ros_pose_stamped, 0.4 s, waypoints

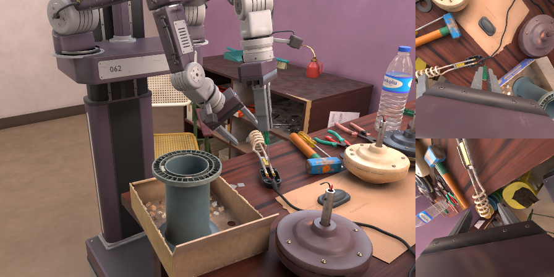R 428 156 906, 6 70 -71, -43 -62 -65, 70. L 609 54 1013, 20 4 -98, 51 -86 6, 13. Camera 1161 -487 1313, -75 52 -40, 57 82 1
right_pose: {position: {x: 0.4279, y: 0.1556, z: 0.9063}, orientation: {x: -0.899, y: 0.214, z: 0.056, w: 0.377}}
right_gripper: {position: 0.0704}
left_pose: {position: {x: 0.6095, y: 0.0544, z: 1.0130}, orientation: {x: 0.959, y: 0.266, z: 0.101, w: 0.005}}
left_gripper: {position: 0.0128}

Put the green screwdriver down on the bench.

right_pose: {position: {x: 0.3969, y: 0.0254, z: 0.9440}, orientation: {x: -0.903, y: 0.199, z: 0.063, w: 0.376}}
left_pose: {position: {x: 0.6400, y: -0.0031, z: 0.9564}, orientation: {x: 0.956, y: 0.149, z: 0.251, w: -0.004}}
left_gripper: {position: 0.0102}
